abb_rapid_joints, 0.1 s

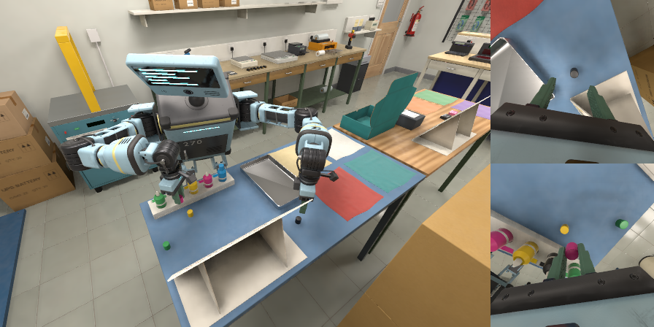R joints 135 36 -91 107 103 -94 12, 478 -142 120, 0 0 -100, 86 -50 0, 22. L joints 133 38 -96 69 -82 94 -88, 629 298 108, 0 0 -100, 87 -49 0, 60. Torso joints 346. Base. Camera 1089 -61 740, -75 22 -63, 29 96 -1
T_ROB_R: MoveAbsJ [134.7,35.8,-90.9,107.2,102.5,-93.7,11.9], vmax, fine, tool0;
T_ROB_R: g_MoveTo 21.9;
T_ROB_L: MoveAbsJ [132.5,37.7,-95.8,69.1,-82.2,94.1,-87.8], vmax, fine, tool0;
T_ROB_L: g_MoveTo 60.3;
Set_torso [346.1];
Set_base [0.0,0.0,0.0];

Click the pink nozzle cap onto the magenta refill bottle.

T_ROB_R: MoveAbsJ [136.7,32.8,-89.3,110.5,105.7,-94.2,18.5], vmax, fine, tool0;
T_ROB_R: g_MoveTo 0.0;
T_ROB_L: MoveAbsJ [132.5,37.6,-95.8,69.1,-82.3,94.0,-87.8], vmax, fine, tool0;
Set_base [-0.2,0.2,0.0];
